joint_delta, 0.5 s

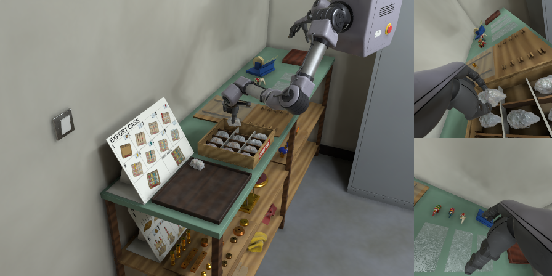R joints -47 140 122 8 -28 133, 507 -298 345, 0 0 -100, 100 0 0, 96, tips 15 -12 123, 26 105 124, 5 106 125, -16 106 122, -40 102 103. L joints -16 42 106 71 -54 -50, 385 371 119, 8 -5 -100, -65 76 -9, 15, tips 15 -26 124, 22 -67 125, 5 -45 63, -12 -42 56, -28 -40 51. Torso joints 670. Base. Camera -817 1705 1081, 62 -59 -51, -69 -72 0

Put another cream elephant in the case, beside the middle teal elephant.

R500500499499501501500t500500500 L508456521514397390485t504478493i498522493m500500500r500500500l500500500 B500500500
